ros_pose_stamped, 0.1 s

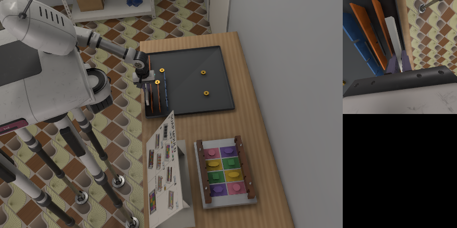R 482 205 64, 1 1 -100, -96 29 0, 11. Base. Camera 297 -845 1336, 16 55 -82, 93 -37 -7
pose: {position: {x: 0.4822, y: 0.2054, z: 0.0638}, orientation: {x: -0.594, y: 0.804, z: 0.001, w: 0.005}}
gripper: {position: 0.0113}
base: {forward: 0.0000, left: 0.0000, turn_left: 0.000}

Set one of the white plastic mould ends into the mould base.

pose: {position: {x: 0.4871, y: 0.1996, z: 0.1017}, orientation: {x: -0.587, y: 0.809, z: 0.001, w: 0.005}}
gripper: {position: 0.0067}
